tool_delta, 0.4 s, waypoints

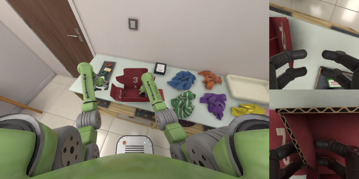R 95 755 425, 0 100 1, -100 0 -1, 0, tips 18 -10 130, 18 6 130, -18 9 130, -18 -8 131. L -265 639 424, 14 98 11, -99 14 1, 25, tips 18 21 131, 18 -20 131, -18 -21 130, -18 20 130. Base. Head 0 57. Camera 760, 0 84 54, 100 0 0

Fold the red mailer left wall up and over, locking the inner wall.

R502500508500501500501t500506497i500491495m500489495r500512493 L503516550506500499499t500500500i500501500m500500500r500500500 B500500500 E500500
